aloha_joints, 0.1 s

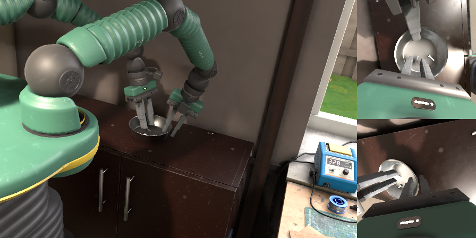R joints 17 66 6 69 14 56 -39, 566 -240 30, -9 34 -94, 24 -90 -35, 21. L joints -11 77 40 58 -31 47 -65, 562 -154 31, -1 -29 -96, -97 25 -7, 24. Torso joints 675. Base. Camera -467 -678 651, 83 33 -45, 42 -90 11
[-0.184, 1.337, 0.692, 1.008, -0.542, 0.827, -1.133, 0.22, 0.303, 1.145, 0.110, 1.212, 0.251, 0.977, -0.675, 0.19, 0.675, 0.000, 0.000, 0.000]

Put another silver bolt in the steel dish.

[-0.154, 1.250, 0.706, 1.077, -0.525, 0.852, -1.119, 0.22, 0.310, 1.119, 0.108, 1.217, 0.249, 0.998, -0.674, 0.29, 0.675, 0.000, 0.000, 0.000]
